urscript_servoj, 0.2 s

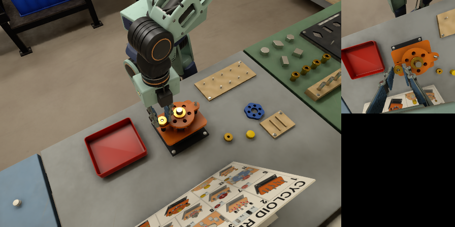R joints -9 52 -76 119 60 62 100, 304 -310 135, 0 -1 -100, 31 95 -1, 28. Torso joints 422. Base. Camera 566 -515 682, -39 36 -85, 73 69 -4
servoj([-0.1518, 0.9055, -1.3305, 2.0834, 1.0459, 1.0799, 1.7431])
rq_move(204)
set_torso([0.422])
set_base([0.000, 0.000, 0.0000])

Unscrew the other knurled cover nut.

servoj([-0.1231, 0.8310, -1.2646, 2.0839, 0.9805, 1.0133, 1.3351])
rq_move(255)
